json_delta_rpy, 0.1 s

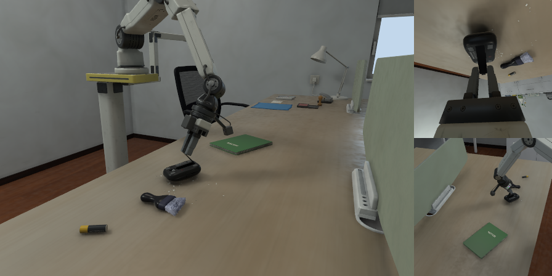R 528 -275 834, -25 -38 -89, 84 -55 0, 15. Camera 885 -887 1071, -42 86 -28, 90 44 1

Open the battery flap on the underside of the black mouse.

{"arm": {"position": {"x": 3.1, "y": 3.9, "z": 1.4}, "rotation": {"roll": -4.7, "pitch": 3.2, "yaw": -0.1}, "grip": 0.21}}
